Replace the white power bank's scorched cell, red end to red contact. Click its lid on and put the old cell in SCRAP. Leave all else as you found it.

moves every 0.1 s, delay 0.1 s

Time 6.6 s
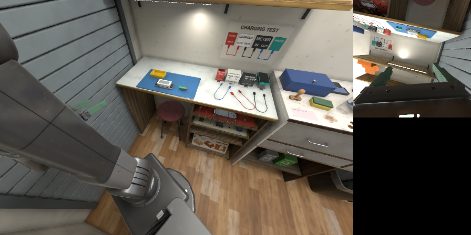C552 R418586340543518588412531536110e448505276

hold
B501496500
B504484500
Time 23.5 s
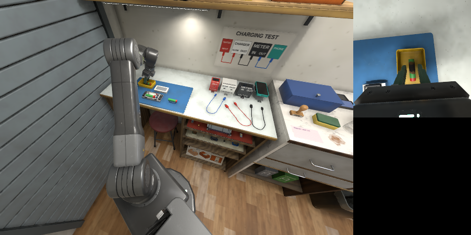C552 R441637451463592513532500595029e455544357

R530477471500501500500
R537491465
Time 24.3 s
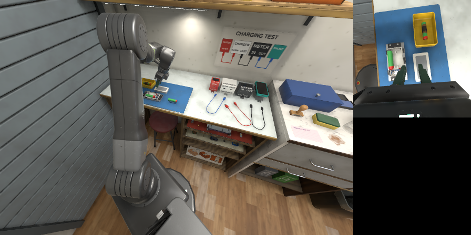C552 R472630423464592514535500594032e470526338

R540499462499501499500
R539500463
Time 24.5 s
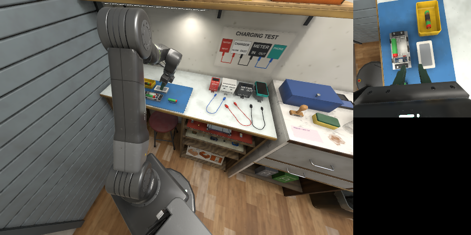C552 R479630417464592514535500594032e472525335

R535501467
R529504472
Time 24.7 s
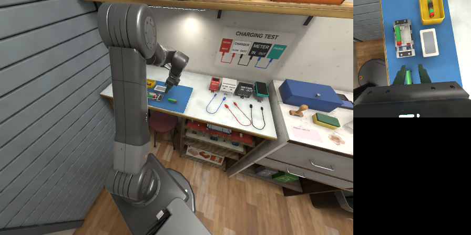C552 R487630409464592514536500593032e475522331

R518508482
R509511491500501499500
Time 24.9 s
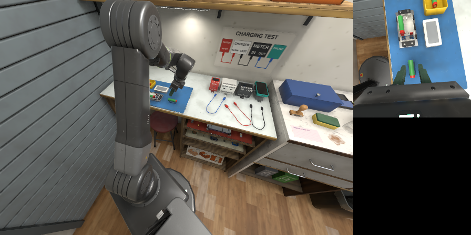C552 R495631402464592514536500593032e479521329

R503508496
R500502499
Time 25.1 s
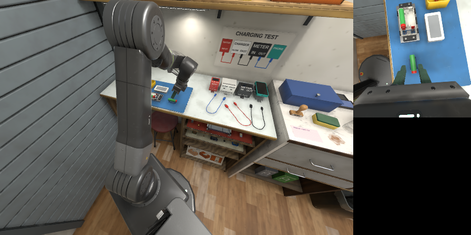C552 R496634401465593514536500593032e480522329

hold
hold
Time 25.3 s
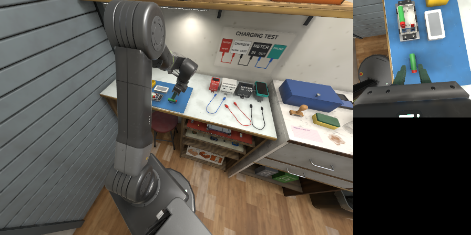C552 R497634401465593514536500593032e480522329

hold
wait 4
R497507502500497500500
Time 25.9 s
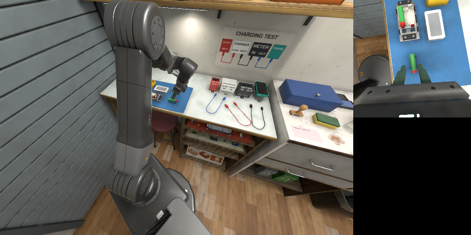C552 R496634401465593514536500593032e480522329

R494514504500495500500
R493518504500496500500
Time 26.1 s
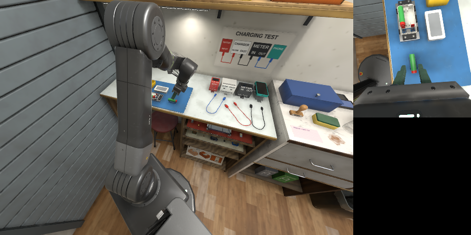C552 R496636402465593513534500594032e480523332

R493517503500498500500
R494513502
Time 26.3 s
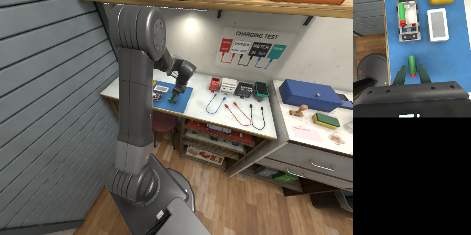C552 R494640403464593512531500595032e480525334

R495510500
R497505499
